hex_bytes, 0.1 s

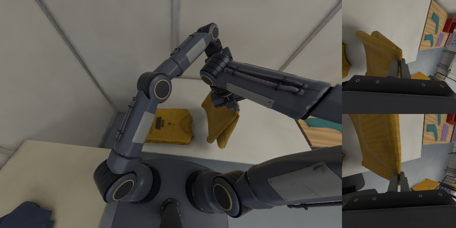R 266 381 282, 62 79 -4, 79 -62 -5, 6. L 281 381 509, 61 79 -4, 79 -61 -5, 7. Base. Head 6 56. Camera 795, 0 83 56, 100 0 0

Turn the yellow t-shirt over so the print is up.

8017F47F2800800800F5B8017F47F3800800800F1F8007C5800800800
